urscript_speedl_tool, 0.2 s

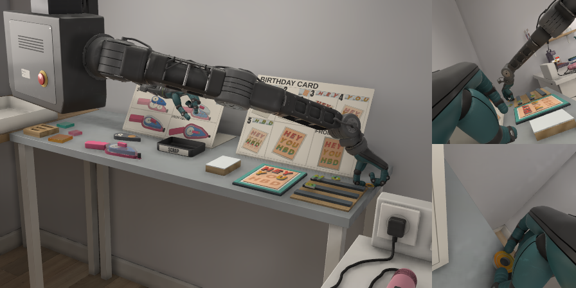R 488 579 1463, 0 100 0, 100 0 -1, 14, tips 17 25 107, 18 64 108, 7 44 74, -10 40 66. L -72 433 1750, 42 74 -53, -70 64 33, 12, tips 15 -28 125, 15 -66 126, 6 -44 74, -10 -40 66. Base. Camera 1435, 1 30 96, 100 -3 0

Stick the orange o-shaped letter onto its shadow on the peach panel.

speedl(in_tool([0.000, 0.000, 0.000, 0.00, 0.00, 0.00]), a=5) # right
rq_move(255) # right
set_thumb([0.000, 0.008, -0.002]) # right
set_index([0.003, -0.011, -0.001]) # right
set_middle([0.000, -0.001, -0.014]) # right
set_ring([0.000, 0.000, -0.014]) # right
speedl(in_tool([0.000, 0.000, 0.000, 0.00, 0.00, 0.00]), a=5) # left
rq_move(224) # left
set_thumb([0.000, 0.000, 0.000]) # left
set_index([0.000, 0.000, 0.000]) # left
set_middle([0.000, 0.000, 0.000]) # left
set_ring([0.000, 0.000, 0.000]) # left
set_base([0.000, 0.000, 0.00])
